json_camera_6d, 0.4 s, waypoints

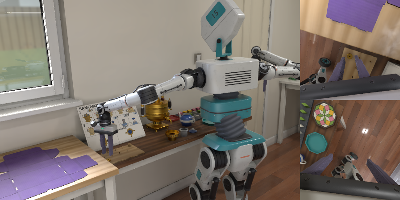R 717 -79 1907, 4 97 25, 80 13 -59, 128. L -239 294 1553, 4 97 25, -89 -8 46, 36. Base. Camera 730, -4 -97 -25
{"right": {"position": [0.717, -0.079, 1.907], "rotation": [0.605, -0.222, 0.764, 0.795, 0.125, -0.593], "gripper": 0.128}, "left": {"position": [-0.239, 0.294, 1.553], "rotation": [-0.461, 0.238, -0.855, -0.886, -0.081, 0.456], "gripper": 0.036}, "base": [0.000, 0.000, 0.000]}

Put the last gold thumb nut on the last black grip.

{"right": {"position": [0.717, -0.079, 1.907], "rotation": [0.605, -0.222, 0.764, 0.795, 0.125, -0.593], "gripper": 0.128}, "left": {"position": [-0.236, 0.324, 1.560], "rotation": [-0.157, 0.257, -0.954, -0.987, 0.000, 0.163], "gripper": 0.036}, "base": [0.000, 0.000, 0.000]}
